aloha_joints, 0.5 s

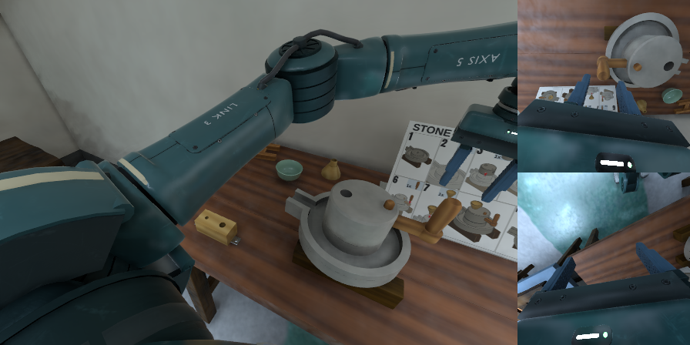R joints -7 109 26 121 -64 95 -142, 328 -351 310, 0 0 -100, 0 100 0, 110. L joints 105 2 -90 57 -78 100 -123, 530 -13 297, 0 2 -100, -2 100 2, 48. Torso joints 400. Base. Head 42 38. Camera 92 58 540, 58 53 -62, 68 -74 0
[1.833, 0.031, -1.566, 0.991, -1.362, 1.740, -2.146, 0.43, -0.123, 1.908, 0.454, 2.109, -1.118, 1.660, -2.483, 1.00, 0.400, 0.000, 0.000, 0.000, 0.741, 0.665]

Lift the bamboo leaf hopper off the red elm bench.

[1.831, 0.030, -1.567, 0.988, -1.363, 1.739, -2.149, 0.43, -0.127, 1.911, 0.455, 2.107, -1.117, 1.657, -2.484, 1.00, 0.400, 0.050, 0.046, -0.103, 0.741, 0.666]
